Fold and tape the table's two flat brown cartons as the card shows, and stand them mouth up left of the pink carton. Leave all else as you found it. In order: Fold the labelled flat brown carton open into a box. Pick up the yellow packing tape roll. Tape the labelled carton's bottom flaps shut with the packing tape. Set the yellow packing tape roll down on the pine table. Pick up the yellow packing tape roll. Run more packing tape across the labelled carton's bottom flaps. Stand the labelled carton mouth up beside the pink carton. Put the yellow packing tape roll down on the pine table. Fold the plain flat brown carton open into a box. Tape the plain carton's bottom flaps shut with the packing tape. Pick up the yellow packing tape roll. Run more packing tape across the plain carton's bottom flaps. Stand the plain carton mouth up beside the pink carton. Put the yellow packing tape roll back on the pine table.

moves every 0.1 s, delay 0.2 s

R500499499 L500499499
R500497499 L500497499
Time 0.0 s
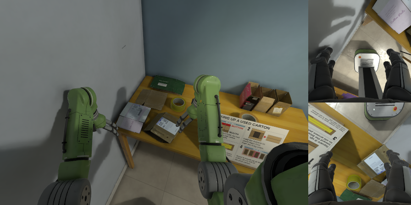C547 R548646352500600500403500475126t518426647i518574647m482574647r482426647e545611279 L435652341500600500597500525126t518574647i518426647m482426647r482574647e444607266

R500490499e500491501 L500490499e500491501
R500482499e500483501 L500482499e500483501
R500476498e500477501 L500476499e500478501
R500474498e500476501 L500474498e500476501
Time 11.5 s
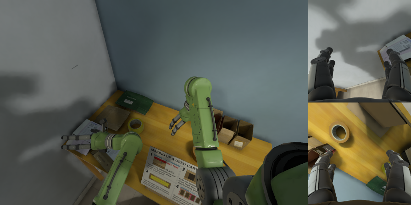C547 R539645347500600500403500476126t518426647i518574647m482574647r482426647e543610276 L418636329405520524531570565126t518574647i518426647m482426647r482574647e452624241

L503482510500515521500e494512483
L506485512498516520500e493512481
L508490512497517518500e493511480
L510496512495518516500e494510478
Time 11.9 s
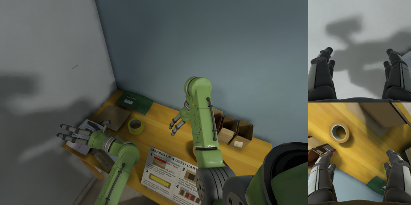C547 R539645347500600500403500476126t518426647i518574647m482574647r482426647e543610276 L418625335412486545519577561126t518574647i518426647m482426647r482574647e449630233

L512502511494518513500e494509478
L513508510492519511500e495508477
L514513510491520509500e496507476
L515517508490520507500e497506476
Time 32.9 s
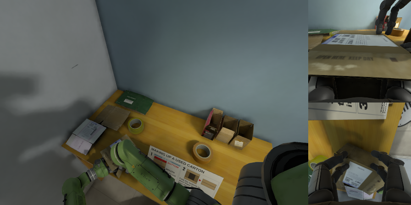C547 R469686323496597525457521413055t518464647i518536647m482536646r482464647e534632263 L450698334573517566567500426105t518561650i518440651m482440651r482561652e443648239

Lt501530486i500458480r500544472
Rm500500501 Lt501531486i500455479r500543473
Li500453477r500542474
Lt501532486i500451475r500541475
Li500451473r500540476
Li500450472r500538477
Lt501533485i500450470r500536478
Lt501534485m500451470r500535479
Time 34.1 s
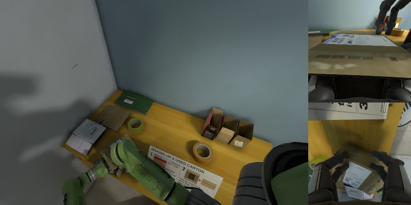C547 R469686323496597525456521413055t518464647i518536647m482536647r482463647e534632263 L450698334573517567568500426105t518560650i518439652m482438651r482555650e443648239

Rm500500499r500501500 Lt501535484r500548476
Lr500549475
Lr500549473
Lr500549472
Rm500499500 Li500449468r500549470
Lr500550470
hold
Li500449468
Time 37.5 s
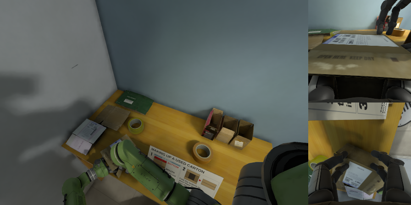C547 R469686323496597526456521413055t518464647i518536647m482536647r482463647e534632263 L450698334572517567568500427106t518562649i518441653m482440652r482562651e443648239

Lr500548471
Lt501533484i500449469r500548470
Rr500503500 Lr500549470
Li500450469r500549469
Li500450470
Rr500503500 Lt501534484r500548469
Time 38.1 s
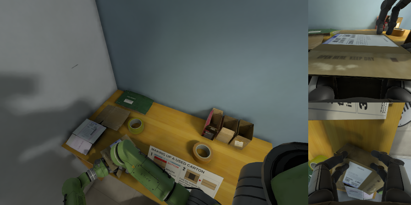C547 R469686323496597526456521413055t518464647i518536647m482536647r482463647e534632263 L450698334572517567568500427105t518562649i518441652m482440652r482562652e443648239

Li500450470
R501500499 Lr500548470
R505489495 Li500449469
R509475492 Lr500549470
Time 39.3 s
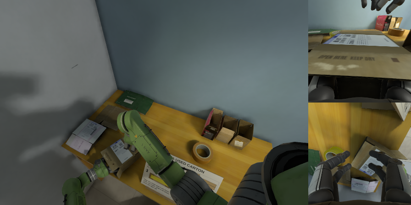C547 R473669347496598517473515405040t518472646i518528646m482527645r482473645e525623278 L451698334572517567568500427103t519561649i518442653m482442652r482564651e444648238

R520503539496487498500r500492502 L497458488501505500500i500450470r500545471
R529504533496487498500m500504501 L494453482501507499500t500535483i500451471
R538506528496487498500t500499500 L492453480500508499500t500535483i500451471r500546472
R545508525496487498500 L492458481500509499500i500452472r500546472
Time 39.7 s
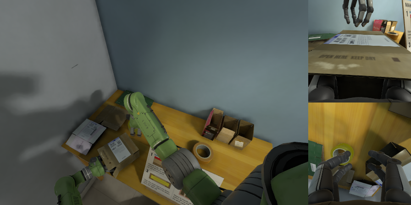C547 R480671364497600508493508401043t518471647i518530646m482529646r482471647e522617293 L449682329576518562563500423103t519562649i518443654m482442652r482564650e447647233

R549510523496487498500 L495474488501507499500i500452472r500546471
R548509521496488498500e514490518 L499490495i500453473r500546470e496500504
R532506512498492498500 Li500454474
R512501504 Lt500535483i500456474
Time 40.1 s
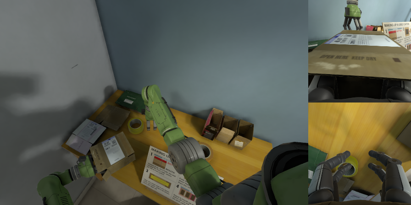C547 R498674374498600501510502401044t518470647i518530646m482530646r482470647e526615300 L446671324581517556557500418103t519562649i518444654m482443653r482565651e447646233

Li500457475r500544470
Li500458476r500543471
R500499498 Li500459477r500541473
Lt500532484i500457479r500540474
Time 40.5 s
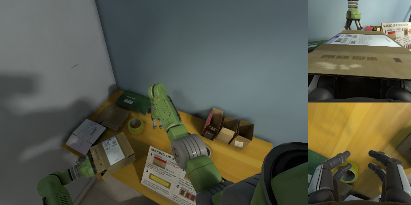C547 R503675376500600500515500401044t518470647i518530646m482530646r482470647e528613302 L446671323581517556556500417104t518565648i518445653m482444653r482566651e447646233

Li500453478r500539474
L501498500t501531484i500450477r500538475
Li500449476r500537476
L500499499t501531485i500447475r500536477
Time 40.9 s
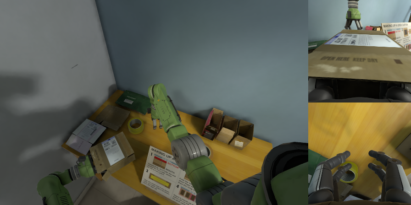C547 R503675376500600501515501401044t518470647i518530646m482530646r482470647e528613302 L446670324581517556556500417102t518565648i518447651m482441652r482563652e447646233

Lt501532485i500446473r500535478
Li500447471r500534479
Li500448469 B501500501
Lr500539480 B508503509
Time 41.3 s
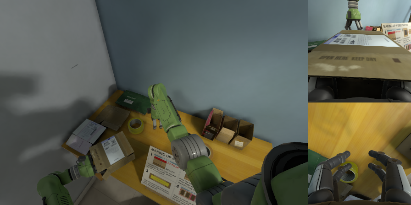C547 R503675376500600501515501401044t518470647i518530646m482530646r482470647e528613302 L446670324581517556556500417105t518563649i518441652m482439652r482558650e447646233

Li500448469r500542480 B520510524
Lr500545478 B532516538
R495502503499500499500 Lr500547477 B538520545
Lt501532485r500548475 B537520545
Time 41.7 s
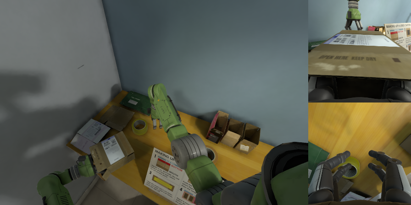C546 R502675377499600501515501401044t518470647i518530646m482530646r482470647e526613305 L445670325581517556556501417105t518563649i518441652m482439652r482558650e444646235

Lr500548473 B530516536
Lr500548472 B517509521
Lr500549471
Lr500550470
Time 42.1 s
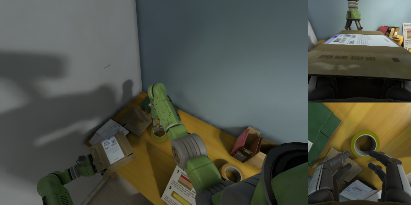C547 R505676374501600499515499401044t518470647i518530646m482530646r482470647e532612298 L448671322582516555556499417105t518563649i518441652m482440652r482561650e450646229

Li500447468
hold
hold
hold
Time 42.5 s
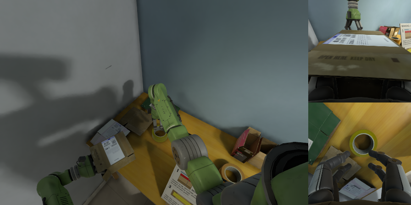C546 R503675376499600501515501401044t518470647i518530646m482530646r482470647e527613304 L446670324581517556556500417105t518563649i518441652m482440652r482562651e445646234

hold
hold
hold
hold
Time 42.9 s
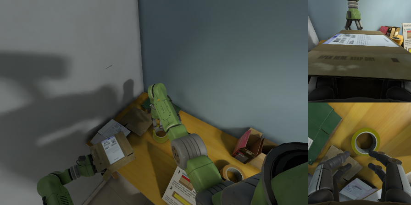C547 R504676375500600500515500401044t518470647i518530646m482530646r482470647e529613301 L447671323582517555556500417105t518563649i518441652m482440652r482562651e447646232

hold
Lt502531486
hold
hold
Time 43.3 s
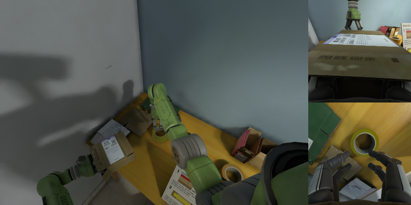C547 R503675376500600500515500401044t518470647i518530646m482530646r482470647e528613302 L446670324581517556556500417106t518563649i518441652m482440652r482562651e447646233

hold
hold
hold
hold
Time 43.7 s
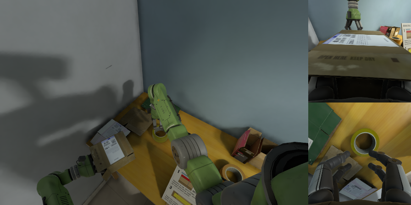C547 R503675376500600500515500401044t518470647i518530646m482530646r482470647e528613302 L446670324581517556556500417106t518563649i518441652m482440652r482562651e447646233

hold
hold
hold
hold
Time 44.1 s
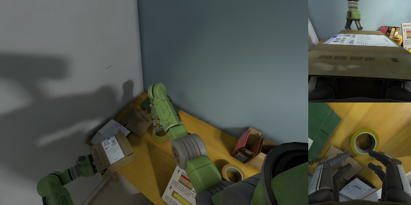C547 R503675376500600500515500401044t518470647i518530646m482530646r482470647e528613302 L446670324581517556556500417106t518563649i518441652m482440652r482562651e447646233

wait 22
Lt501530486
hold
hold
hold
hold
hold
hold
hold
hold
Lt502530487
hold
hold
hold
hold
hold
hold
hold
hold
hold
hold
hold
hold
hold
hold
hold
hold
hold
hold
Lt501529487
hold
hold
hold
hold
hold
hold
hold
hold
hold
hold
Lt502529488
hold
hold
hold
hold
hold
Lt501529487
hold
Lt501530486
hold
hold
R511511505500511500500
R521524511500522500500
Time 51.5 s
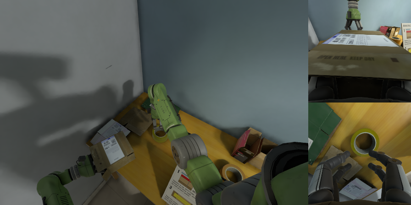C547 R503675376500600500515500401044t518470647i518530646m482530646r482470647e528613302 L446670324581517556556500417105t518562649i518441652m482440652r482562651e447646233

R522529512500523501500
R518530510501519501500
R511531505501511500500
R504531501501504500500
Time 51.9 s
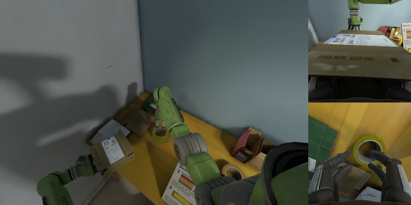C547 R512688380500600500484500401044t518470647i518530646m482530646r482470647e531617306 L446670324581517556556500417105t518562649i518441652m482440652r482562651e447646233

R500524499
R500515499t500503500i500497500m500497500r500503500
R500507499t500505500i500495500m500495500r500505500
Rt500505500r500505500
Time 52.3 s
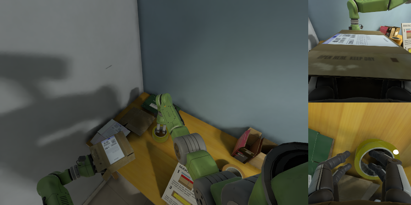C547 R513698381500600500480500402043t518471647i518530646m482530646r482470647e531620308 L446670324581517556556500417105t518562649i518441652m482440652r482562651e447646233

Rt500505500i500495500m500495500r500505500
Rt500505500i500495500m500495500r500505500
Rt500505500m500495500r500505500
Rt500505500i500495500m500495500r500505500
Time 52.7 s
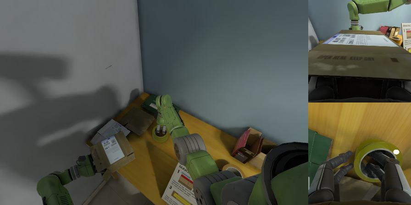C547 R513699381500600500480500402030t518477647i518524646m482524646r482477647e531620307 L446670324581517556556500417105t518562649i518441652m482440652r482562651e447646233

Rt500505500i500495500m500495500r500505500
Rt500505500m500495500r500505500
Rt500505500i500495500m500495500r500505500
Rt500505500i500495500m500495500r500501500
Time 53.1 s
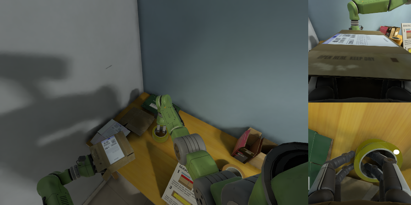C547 R513699381500600500481500402020t518483647i518519646m482519646r482482647e531620307 L446670324581517556556500417105t518562649i518441652m482440652r482562651e447646233

Rt500499500i500500499m500495500
Rt500501500i500498500m500499500r500502500
Rt500514494i500481492m500483492r500520492
Rt500526486i500465481m500468481r500536480
Rt500529483i500461476m500463476r500539475
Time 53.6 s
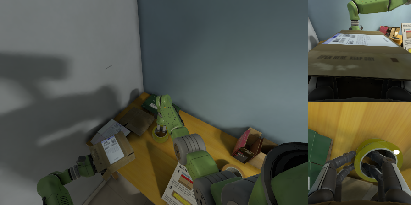C547 R513699381500600500481500402015t518486647i518516647m482514646r482485647e531620307 L446670324581517556556500417105t518562649i518441652m482440652r482562651e447646233

R500498499r500537477
R500493499t500526485
R500486498
R498473497500502500500m500463477
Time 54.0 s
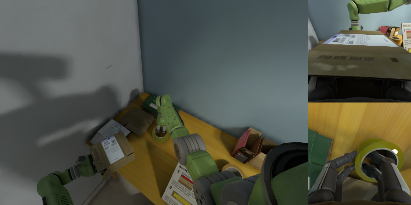C547 R513698381500600500481500402011t519488645i518515646m482513646r482487646e531620307 L446670323581517556556500417105t518562649i518441652m482440652r482562651e447646233

R495462492500506500500t499527484i500460475m500462475r500538476
R486460480500517500500t499530482i500457471m500458471r500541472
R476463467499528500500 L500499500
R469467458499533500500
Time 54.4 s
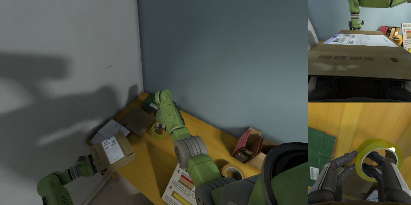C547 R510684377500600502468501405011t519488645i518515646m482513646r482487646e531619301 L446670323581517556556500417105t518562649i518441652m482440652r482562651e447646232

R465470455499534500500 L500500500
R465473455498534500500 L500500500
R469476459498532500500 L500500500501499500500
R481486474498520500500 L500500500
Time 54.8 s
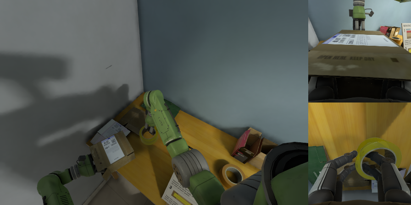C547 R497672361500600502431502427011t519488645i518515646m482513646r482487646e529620291 L446670324582517556556500417105t518562649i518441652m482440652r482562651e446646233

R494495491
R500499499499502501500 L501499500
L501499500
R501499499499500500500
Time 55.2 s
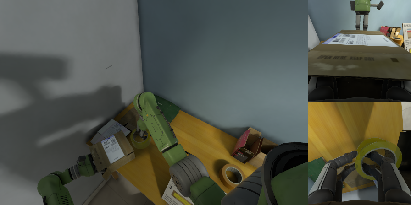C547 R490668353500600501416501446011t519488645i518515646m482513646r482487646e527621286 L446671325581516556557500418105t518562649i518441652m482440652r482562651e447646233

hold
hold
hold
R501499499500500501500
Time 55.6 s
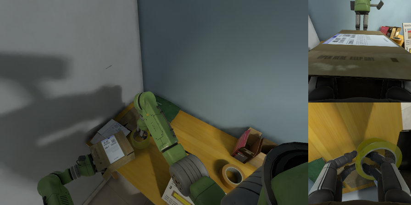C547 R490668352501600500416501446011t519488645i518515646m482513646r482487646e527620286 L446671324581516556557500418105t518562649i518441652m482440652r482562651e447646233

hold
L500499499
hold
hold
hold
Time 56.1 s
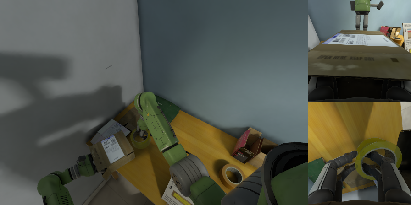C547 R491668352500600500416500446011t519488645i518515646m482513646r482487646e527620286 L446670324581516556557500418105t518562649i518441652m482440652r482562651e446646233

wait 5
R491503489e498500494 L502500497
R483507480e497504490 L503500496
R485508481e498505490 L502499497
R492506487
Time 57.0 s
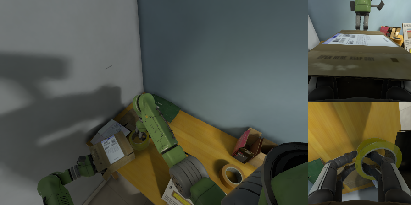C547 R487670348500600501416501446011t519488645i518515646m482513646r482487646e527621283 L446671324581516556557500418105t518562649i518441652m482440652r482562651e447646232

R498494492
R502483495
R503477495500503501500
R506478493500506500500
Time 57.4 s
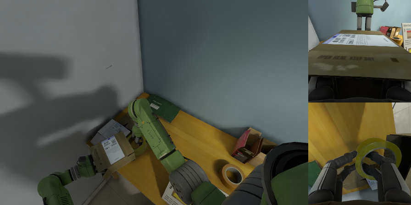C547 R485669345500600500416500446011t519488645i518515646m482513646r482487645e527622282 L447671324581516556557500418105t518562649i518441652m482440652r482562651e447646233

R514488490499510500500i501457471m501458470r501540473
R523499487499515500500
R533506481500517500500
R539509473500518500500
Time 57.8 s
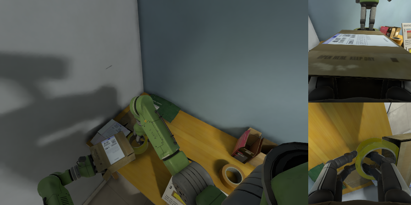C547 R489663342500600500410500457011t519488645i518515646m482513646r482487645e529619279 L447671324581516556557500418105t518562649i518441652m482440652r482562651e447646233

R535507461499519500500
R524504453499520500500
R505502452499520499500
R489501459499517499500
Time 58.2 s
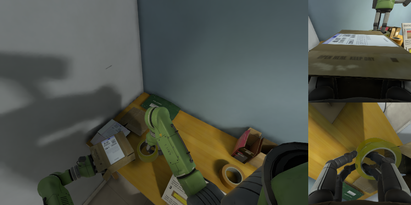C547 R504666325499600501401499487011t519488645i518515646m482513646r482487645e541625260 L446671324581516556557500418105t518562649i518441652m482440652r482562651e447646233

R482500481
R483500503499497500500
R487500521499488500500
R491499530499484501500
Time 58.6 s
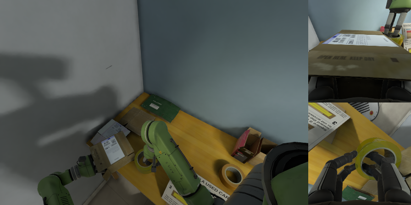C547 R499666316500600501400500502011t519488645i518515646m482513646r482487645e544627256 L446671324581516556557501418105t518562649i518441652m482440652r482562651e447646233

R490498533500482501500
R487499532501481501500
R483498528501481501500
R480497523501482501500e483491522 Le500501500
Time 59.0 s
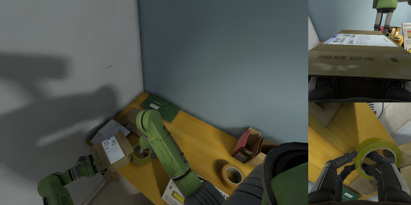C547 R494666329500600500403500477011t519488645i518515646m482513646r482487645e537625266 L446671324581516556557500418105t518562649i518441652m482440652r482562651e447646233

R477498514501482501500
R477498506501483501500
R484498502501489501500
R493499504501494501500t499529483i501457471m501458469r501540473
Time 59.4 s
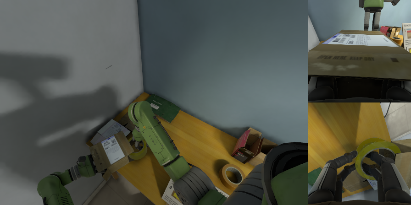C547 R484666337500600500414500449011t519488645i518515646m482513646r482487645e529621277 L447671324581516556557500418105t518562649i518441652m482440652r482562651e447646232

R502499526501492501500
R506500550500485500500
R497500563500479500500
R484499565501476501500
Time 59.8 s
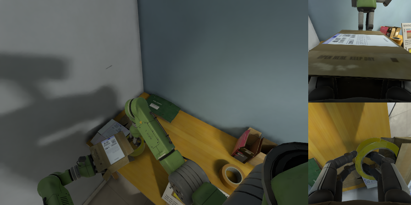C547 R483666349500600500423500437011t519488645i518515646m482513646r482487645e524619286 L446671324581516556557501418105t518562649i518441652m482440652r482562651e447646233

R471498556501476501500
R462497545501478501500
R460496528502482502500i501457471m501458469r501540473
R463496510502486502500i501457471m501458469r501540473
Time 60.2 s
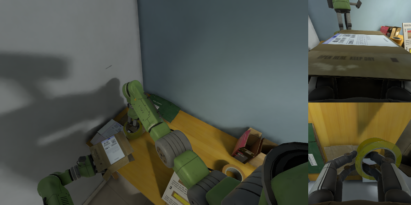C547 R472667373501600498449499414011t519488645i518515646m482513646r482487645e512607308 L447671323581516556557500418105t518562649i518441652m482440652r482562651e447646232

R475497496502492501500i501457471m501458469r501540473 Lt501530487
R492498489502499501500i501457471m501458469r501540473
R509499483501507501500i501457471m501458469r501540474
R522499480500514501500i501457471m501458469r501540474
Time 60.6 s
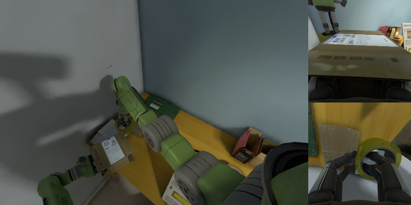C547 R461666375501600500460500408011t519488645i518515646m482513646r482487645e506601312 L447671323581516556557500418106t518562649i518441652m482440652r482562651e448646232

R528499477500518501500i501457471m501458469r501540474
R529499473499520500500i501457471m501458469r501540474
R524499469499520500500i501457471m501458469r501540474e518513474 Le499501501
R516500469499520500500i501457471m501458469r501540474
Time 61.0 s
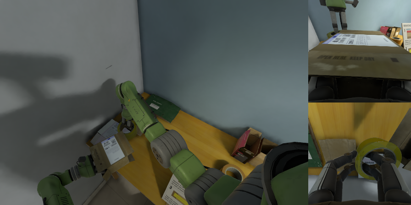C547 R471666365499600501439500421011t519488645i518515646m482513646r482487646e514612300 L447671323581516556557500418106t518562649i518441652m482440652r482562651e447646232

R507499470499519499500i501457471m501458469r501540474
R499499473499518499500i501457471m501458469r501540474
R496499480499514500500i501457471m501458469r501540474
R498500488i501457471m501458469r502540474 Lt501530486
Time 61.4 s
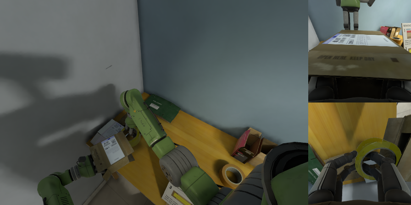C547 R475666354499600501421500439011t519488645i518515646m482513646r482487646e519616292 L447671324581516556557500418106t518562649i518441652m482440652r482562651e447647232

R511502499i501457471m501458469r502540474
R528507508499500500500i501457471m501458469r502540474
R534516510i502457471m501458469r502540474
R530529505i502457471m501458469r502540474
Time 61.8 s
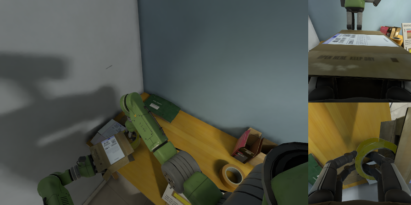C547 R480668352500600501416500446011t519488645i518515646m482513646r482487646e523619288 L447671324581516556557500418105t518562649i518441652m482440652r482562651e447646232

R519526500i502457471m501458469r502540474
R508511498i502457471m502458469r502540474 Lt501530487
R501500499i502457471m502458469r502540474
Ri502457471m502458469r502540474
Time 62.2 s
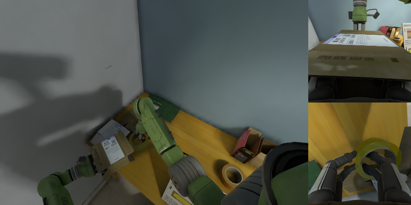C547 R488677353500600500416500446011t519488645i518515646m482513646r482487646e526623286 L446671324581516556557500418105t518562649i518441652m482440652r482562651e447646232

Ri502457471m502458469r502540474
Ri502457471m502458469r502540474
R501499499500500500500t498529483i502457471m502458469r502540474
R500499499i502457470m502458468r502540473 Lt501529487
Ri502457470m502458468r502540474
R500498499t499529483i502457470m502458468r502540474
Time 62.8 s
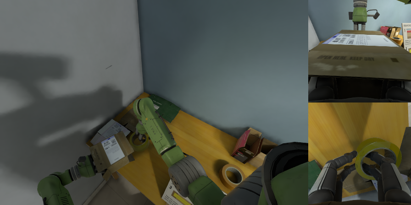C547 R488677353500600500416500446011t518488645i518515646m482513646r482487646e527623286 L447671324581516556557500418105t518562649i518441652m482440652r482562651e447647232

Ri502457471m502458469r502540474 Lt501529488
Ri502457471m502458469r502540474
Ri502457471m502458469r502540474
Ri502457470m502458468r502540474
Ri502457470m502458468r502540474
Ri502457470m502458468r502540474
Ri502457470m502458468r502540474
R501501499i502457470m502458468r502540474
R503515495i502457470m502458468r502540474
